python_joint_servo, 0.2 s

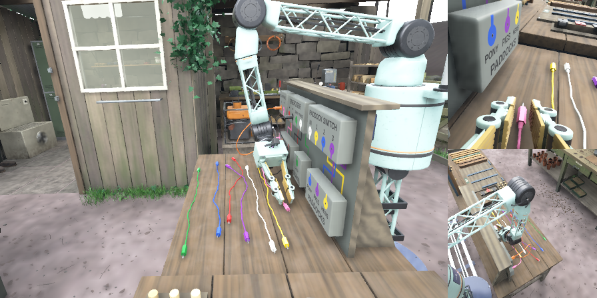R joints -3 76 117 91 60 -14, 567 325 38, -14 86 -50, 99 16 0, 24. Torso joints 331. Camera 757 1141 494, 2 -95 -32, -100 -1 -4
arm.servo_j([-0.061, 1.321, 2.034, 1.595, 1.043, -0.243])
arm.gripper.move(0.024)
torso.move(0.331)

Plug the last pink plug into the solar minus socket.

arm.servo_j([-0.067, 1.338, 2.026, 1.613, 1.043, -0.258])
